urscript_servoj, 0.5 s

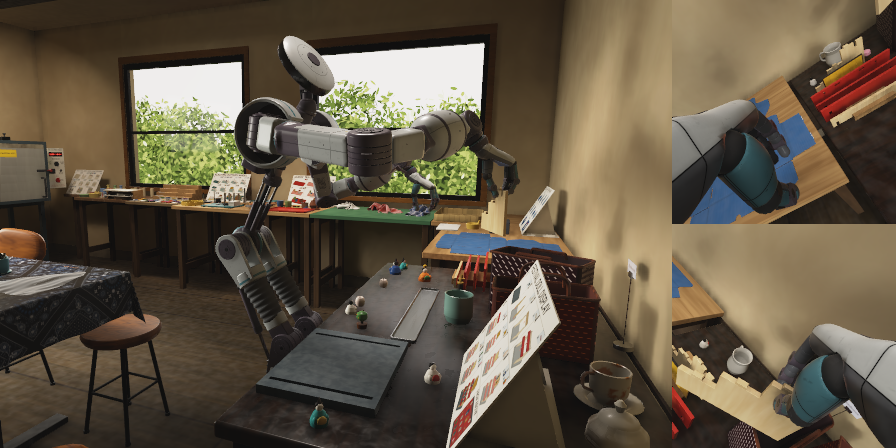R joints 105 31 -74 99 53 -72 47, 814 21 385, 9 2 -100, 93 35 9, 4, tips 22 45 153, 30 69 155, 6 69 154. L joints -2 50 42 125 61 -79 6, 482 560 262, 0 -1 -100, -100 -1 0, 40, tips 21 -28 153, 30 -89 155, 6 -88 154. Torso joints 469. Base. Camera 802 -1536 496, -34 93 -15, 94 34 1
servoj([1.8272, 0.5397, -1.2995, 1.7300, 0.9196, -1.2613, 0.8244]) # right
rq_move(247) # right
set_thumb([0.022, 0.045, 0.153]) # right
set_index([0.030, 0.069, 0.155]) # right
set_middle([0.006, 0.069, 0.154]) # right
servoj([-0.0302, 0.8742, 0.7323, 2.1896, 1.0581, -1.3863, 0.1085]) # left
rq_move(168) # left
set_thumb([0.021, -0.028, 0.153]) # left
set_index([0.030, -0.089, 0.155]) # left
set_middle([0.006, -0.088, 0.154]) # left
set_torso([0.469])
set_base([0.000, 0.000, 0.0000])

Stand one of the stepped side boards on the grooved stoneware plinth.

servoj([1.7683, 0.8313, -1.2583, 1.8811, 1.1195, -1.0987, 0.5131]) # right
rq_move(255) # right
set_thumb([0.023, 0.059, 0.147]) # right
set_index([0.029, 0.059, 0.151]) # right
set_middle([0.007, 0.063, 0.151]) # right
servoj([-0.0299, 0.8765, 0.7323, 2.1905, 1.0573, -1.3884, 0.1102]) # left
rq_move(169) # left
set_thumb([0.022, -0.028, 0.153]) # left
set_index([0.030, -0.088, 0.154]) # left
